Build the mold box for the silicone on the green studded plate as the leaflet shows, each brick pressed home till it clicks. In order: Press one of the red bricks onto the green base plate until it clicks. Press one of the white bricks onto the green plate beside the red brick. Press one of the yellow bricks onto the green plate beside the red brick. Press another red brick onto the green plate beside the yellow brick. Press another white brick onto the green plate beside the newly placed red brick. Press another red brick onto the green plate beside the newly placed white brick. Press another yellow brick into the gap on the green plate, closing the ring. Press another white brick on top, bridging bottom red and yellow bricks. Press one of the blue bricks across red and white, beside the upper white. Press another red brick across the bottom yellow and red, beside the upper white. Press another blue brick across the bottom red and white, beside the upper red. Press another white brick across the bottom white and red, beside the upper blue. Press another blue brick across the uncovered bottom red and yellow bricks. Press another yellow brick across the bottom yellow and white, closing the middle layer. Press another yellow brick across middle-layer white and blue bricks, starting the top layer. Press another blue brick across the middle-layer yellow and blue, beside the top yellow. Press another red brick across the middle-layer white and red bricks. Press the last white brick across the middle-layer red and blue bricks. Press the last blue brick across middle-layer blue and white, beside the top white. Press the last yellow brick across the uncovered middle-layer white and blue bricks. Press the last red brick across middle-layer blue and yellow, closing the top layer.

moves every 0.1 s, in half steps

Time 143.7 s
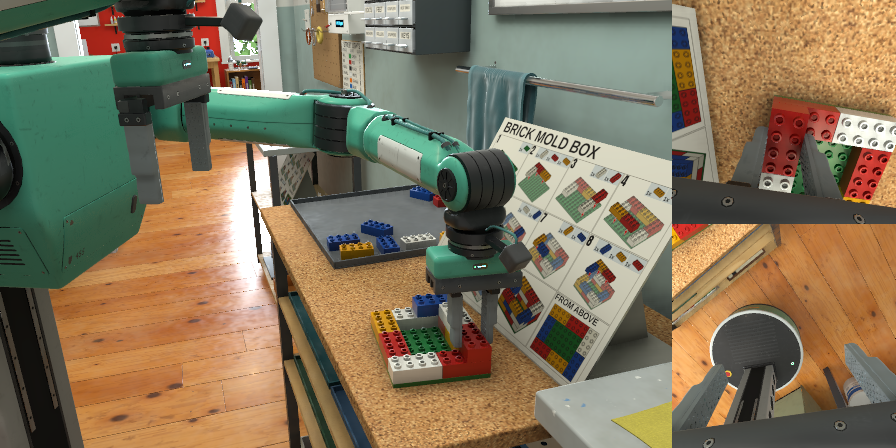C520 R459539396500600500481500402110e411502319 L541603421500600498401500488031e502545507

L497498503500500500514
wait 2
L498498501
hold
L498486501
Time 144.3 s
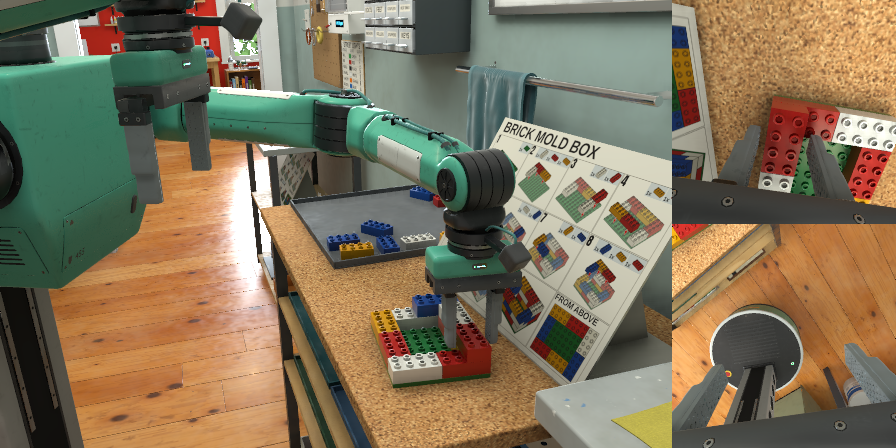C520 R459539396500600500481500402110e411502319 L541603421500600498401500488045e502545507

L497472503
L498458510
L496452517502498500500
L494454533502494500500
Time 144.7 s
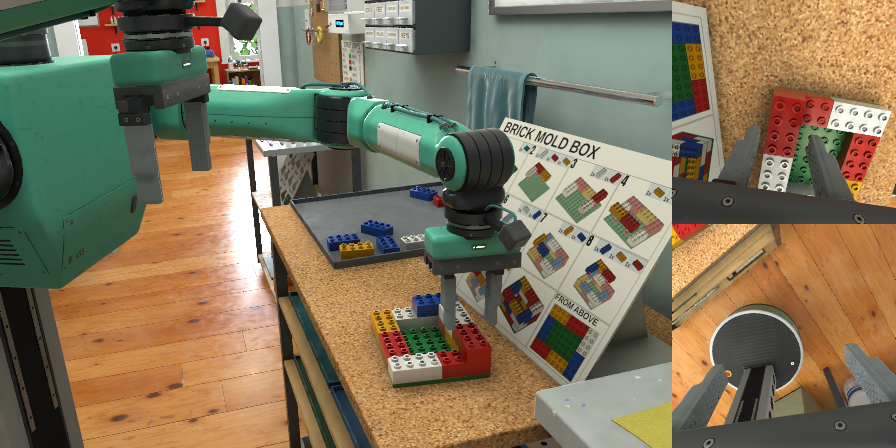C520 R459539396500600500481500402110e411502319 L540596423500600499401500488045e502541509

L489466553500492502500
L487476577500488502500e513488580
L483486595500486500500
L480492606500484500500
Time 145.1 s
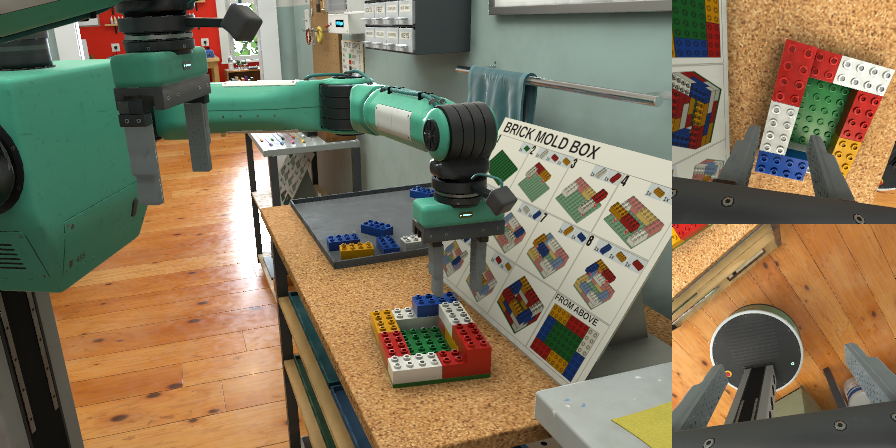C520 R459539396500600500481500402110e411503319 L538591437500600499402500480045e505539525

L478494612500484500500
L479498616501484502500
L479500616501484502500e486504608
L479500616501484502500e480500606
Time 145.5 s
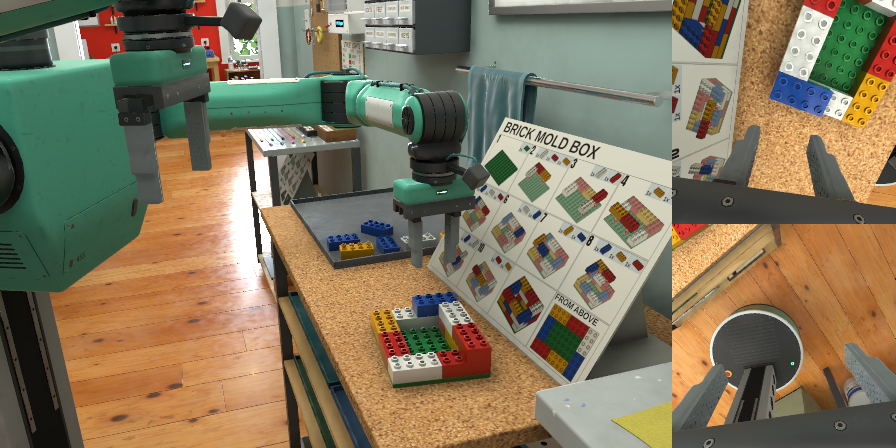C520 R459539396500600500481500402110e411503319 L534590460500600499405500468045e503540549

L477500616500484500500e474498605
L477502618500484500500
L479498616501484502500
L479498616501484502500
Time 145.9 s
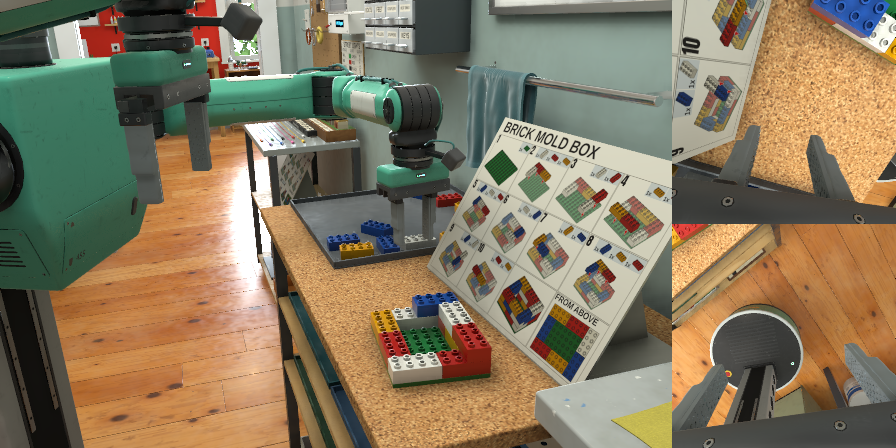C520 R459539396500600500481500402110e411503319 L530590482501600499409500459045e496540572

L479500616502484500500
L479500616500484500500e444496591
L478502614500484502500
L478508614501484502500
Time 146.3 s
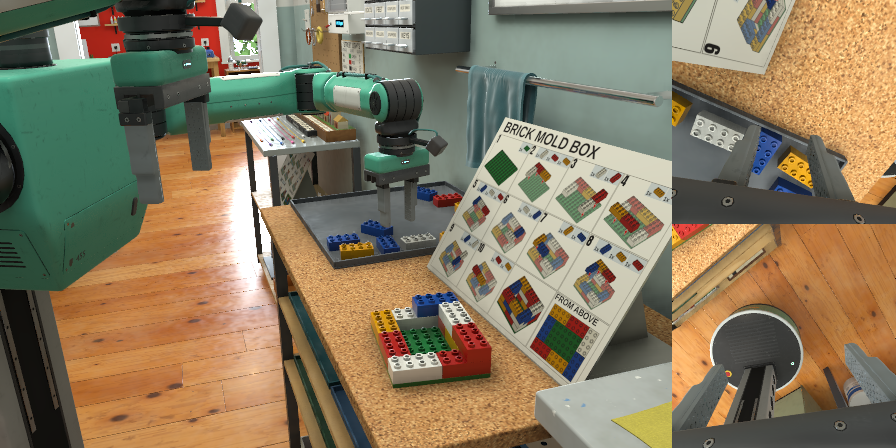C520 R459539396500600500481500402110e411503319 L525590509500600499415500447045e484540593

L478512614502484500500
L482516607500484500500
L481518600500484500500e431500561
L482518588502484500500e440494549
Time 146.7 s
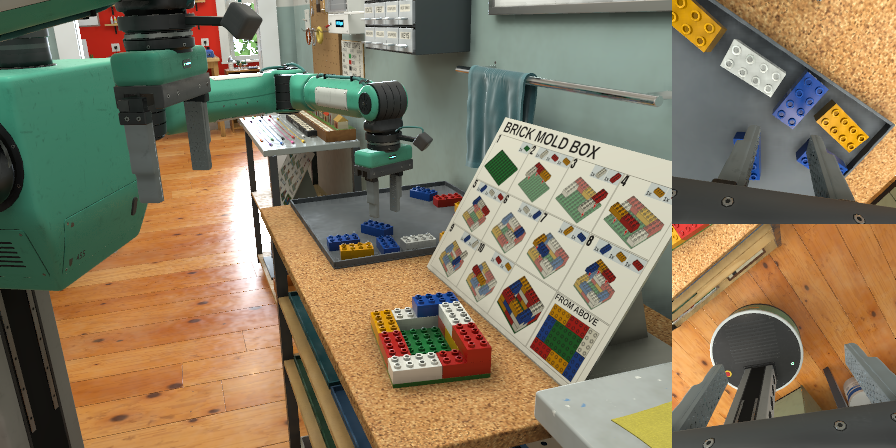C520 R459539396500600500481500402110e411503319 L521594532500600499422500438045e468541609

L485518575502486500500
L489518559502486500500
L490514547500486500500
L492512531500490500500
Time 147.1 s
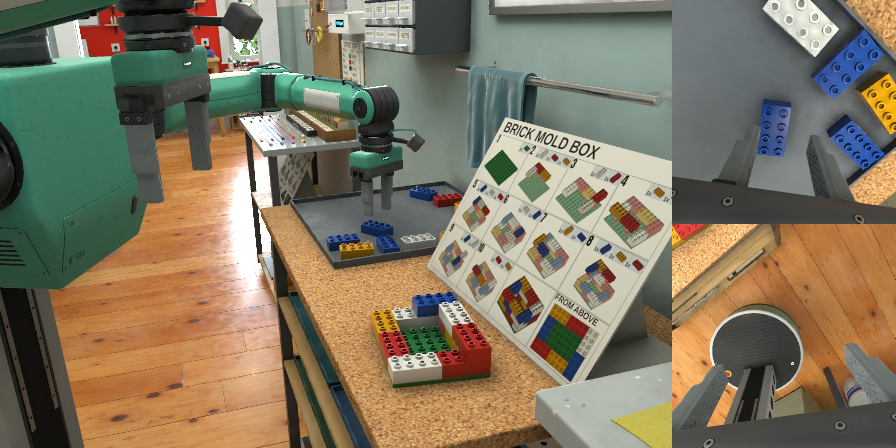C520 R459539396500600500481500402110e411503319 L519598545500600500429500430045e458540616

L496506517500494500500
L498502508
hold
hold
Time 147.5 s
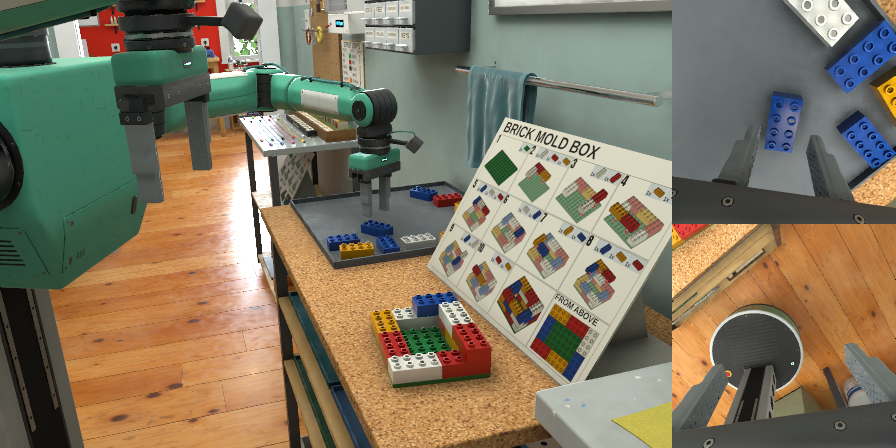C520 R459539396500600500481500402110e411503319 L519599548500600500431500428045e456541617

hold
hold
hold
L497498497
L497498495
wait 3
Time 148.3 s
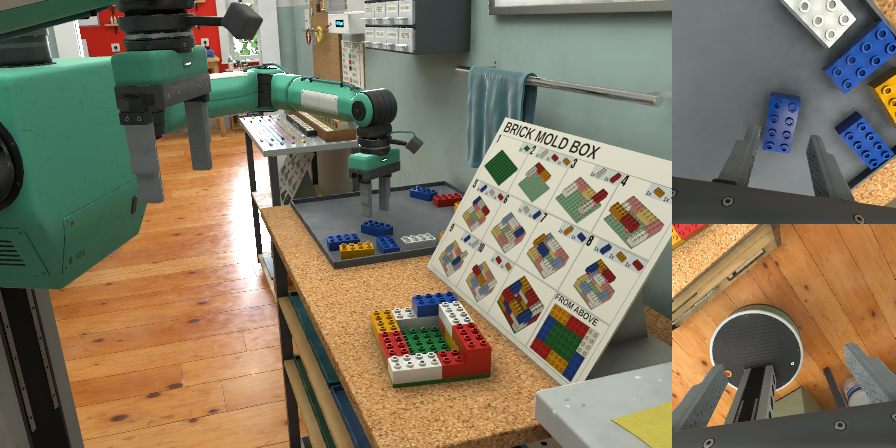C520 R459539396500600500481500402110e411503319 L519599547500600500431500428045e457541617

L499514504
L500530506
L499534504
L500530500500498500500
